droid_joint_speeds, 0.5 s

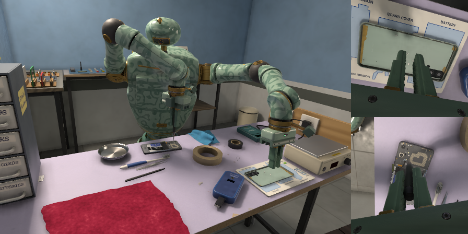R joints 149 -3 -123 96 -67 70 102, 479 43 101, 1 -1 -100, 72 70 0, 11. L joints 125 36 -123 57 -94 85 15, 708 358 53, 12 2 -99, 40 -92 3, 12. Torso joints 139. Base. Camera 1282 -34 419, -94 9 -34, 8 100 5

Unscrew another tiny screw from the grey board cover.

[0.10, -0.07, -0.11, 0.01, 0.20, -0.11, 1.88, 1.00, 0.00, 0.00, 0.00, 0.00, 0.00, 0.00, 0.00, 0.89, 0.000, 0.000, 0.000, 0.000]
